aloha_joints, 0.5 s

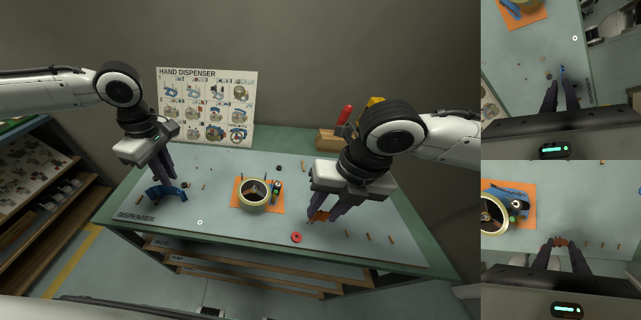R joints 91 47 -87 124 93 -92 81, 364 -169 80, 0 0 -100, -7 -100 0, 41. L joints 109 57 -104 117 100 -87 -41, 403 248 104, 0 0 -100, -99 16 0, 17. Torso joints 345. Base. Head 8 45. Camera 150 10 466, 70 9 -71, 13 -99 0
[1.895, 0.997, -1.812, 2.034, 1.738, -1.524, -0.722, 0.13, 1.594, 0.825, -1.527, 2.161, 1.617, -1.613, 1.405, 0.32, 0.345, 0.000, 0.000, 0.000, 0.131, 0.793]

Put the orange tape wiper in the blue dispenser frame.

[1.896, 0.997, -1.811, 2.034, 1.739, -1.525, -0.722, 0.13, 1.731, 0.600, -1.443, 1.864, 1.764, -1.741, 1.358, 0.27, 0.345, 0.000, 0.000, 0.000, 0.132, 0.792]
